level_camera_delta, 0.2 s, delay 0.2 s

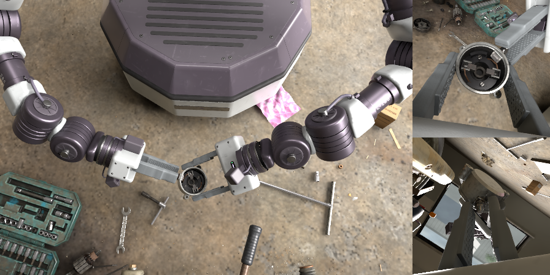R -58 737 149, 93 26 -28, -1 75 66, 19. L -32 750 137, -85 47 -23, -34 -15 93, 59. Camera 943, 0 95 30, 100 0 0

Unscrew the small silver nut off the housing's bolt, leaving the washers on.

R500500500592525472500 L500500500500500500491
